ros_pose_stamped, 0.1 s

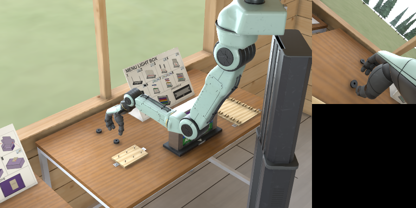R 568 -386 84, 0 0 -100, 71 -71 0, 48, tips 19 22 149, 31 90 150, 9 89 150, -13 48 80. Base. Camera 302 1439 1344, 3 -85 -52, -100 -3 -1
pose: {position: {x: 0.5681, y: -0.3856, z: 0.0840}, orientation: {x: 0.924, y: 0.383, z: -0.001, w: 0.001}}
gripper: {position: 0.0479}
thumb: {thumb_x: 0.0191, thumb_y: 0.0225, thumb_z: 0.1491}
index: {index_x: 0.0306, index_y: 0.0897, index_z: 0.1500}
middle: {middle_x: 0.0086, middle_y: 0.0894, middle_z: 0.1499}
ring: {ring_x: -0.0134, ring_y: 0.0482, ring_z: 0.0798}
base: {forward: 0.0000, left: 0.0000, turn_left: 0.000}

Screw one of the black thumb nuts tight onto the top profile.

pose: {position: {x: 0.5691, y: -0.3857, z: 0.0798}, orientation: {x: 0.924, y: 0.383, z: -0.001, w: 0.001}}
gripper: {position: 0.0478}
thumb: {thumb_x: 0.0192, thumb_y: 0.0223, thumb_z: 0.1491}
index: {index_x: 0.0305, index_y: 0.0890, index_z: 0.1500}
middle: {middle_x: 0.0085, middle_y: 0.0892, middle_z: 0.1499}
ring: {ring_x: -0.0134, ring_y: 0.0483, ring_z: 0.0794}
base: {forward: 0.0003, left: 0.0000, turn_left: -0.001}
